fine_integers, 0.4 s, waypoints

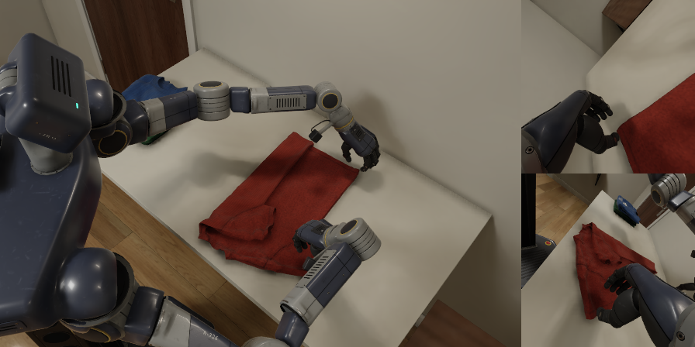R 509 -43 879, 0 0 -100, -41 91 0, 39, tips 15 20 124, 21 74 126, 4 74 125, -13 75 122, -28 76 109. L 729 227 870, 13 12 -98, -66 75 1, 34, tips 15 -22 124, 21 -71 125, 4 -71 125, -12 -72 122, -28 -73 110. Base. Camera 269 -593 1897, 14 63 -77, 98 -21 0
50868,-4277,87891,-6517,30719,26,3928,1511,1963,12429,2091,7381,12553,419,7402,12494,-1269,7458,12173,-2751,7606,10887,72898,22676,87018,-10479,27806,1054,3394,1504,-2230,12389,2112,-7108,12535,404,-7141,12496,-1225,-7197,12153,-2756,-7340,10965,0,0,0

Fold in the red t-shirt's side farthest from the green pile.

51277,-4668,81677,-6005,30847,33,3968,1524,1901,12431,2093,7371,12525,421,7409,12490,-1265,7466,12169,-2746,7625,10886,73188,22283,81751,-10539,27491,1141,3391,1519,-2215,12389,2110,-7061,12544,402,-7133,12499,-1227,-7189,12155,-2750,-7324,10965,0,4,-3
